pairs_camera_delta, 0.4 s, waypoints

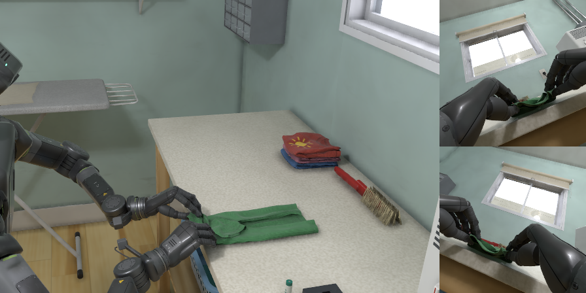R -35 224 1344, 65 12 75, 45 -86 -24, 0, tips 17 39 126, 22 54 127, 4 52 127, -13 47 122, -28 49 109. L -65 183 1437, 88 47 1, -45 86 24, 0, tips 15 -39 125, 22 -53 126, 4 -52 126, -13 -47 122, -28 -49 109. Base. Camera 1638, 3 -91 -40

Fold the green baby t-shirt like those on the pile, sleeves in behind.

R: position x=-10 y=-17 z=-12 rotation rx=-1.1 ry=-1.4 rz=+3.1 thumb thumb_x=+1 thumb_y=+24 thumb_z=-9 index index_x=-2 index_y=-13 index_z=-5 middle middle_x=+0 middle_y=-8 middle_z=-4 ring ring_x=+0 ring_y=+1 ring_z=+0 little little_x=+0 little_y=+1 little_z=+0 | L: position x=-11 y=-18 z=-10 thumb thumb_x=+2 thumb_y=-21 thumb_z=-8 index index_x=-2 index_y=+12 index_z=-5 middle middle_x=+0 middle_y=+6 middle_z=-3 ring ring_x=+0 ring_y=-1 ring_z=+0 little little_x=+0 little_y=+0 little_z=+0 | base forward=+0 left=+0 turn_left=+0.0
